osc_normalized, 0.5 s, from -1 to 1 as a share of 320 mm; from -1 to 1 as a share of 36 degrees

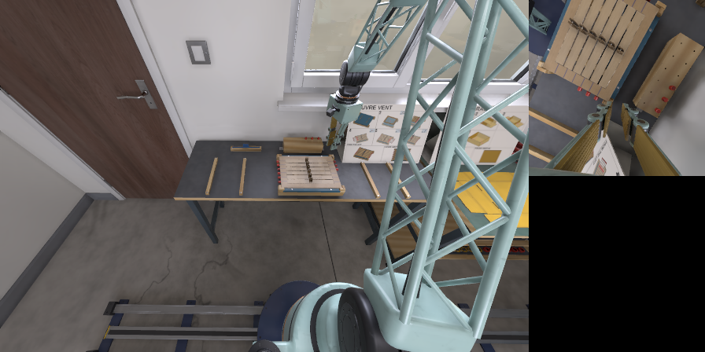R 769 -141 114, 2 -6 -100, 94 35 -1, 24. Base. Head 0 50. Camera 57 210 707, 64 0 -77, 0 -100 0

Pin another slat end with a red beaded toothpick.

[0.138, 0.055, 0.019, -0.427, -0.212, 0.215, 0.73, 0.000, 0.000, 0.000, 0.000, 0.000]
